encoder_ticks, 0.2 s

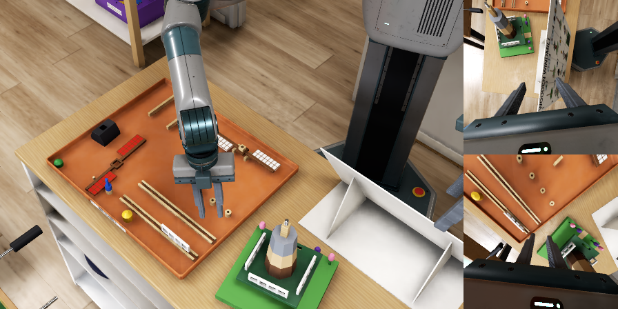R joints 95 40 -108 76 -79 69 11, 731 -309 949, 7 12 -99, -37 93 8, 30. L joints 96 36 -80 87 -77 94 137, 660 168 1131, -2 -22 -98, -99 12 0, 80. Torso joints 744. Base. Camera 1408 9 2042, -60 -24 -77, -38 93 1
3134,2509,814,2907,1154,2837,2172,30,3141,2454,1139,3037,1171,3122,3606,80,744,0,0,2048

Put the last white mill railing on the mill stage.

3116,2519,822,2859,1203,2834,2357,30,3141,2454,1139,3037,1171,3122,3606,80,744,0,0,2048
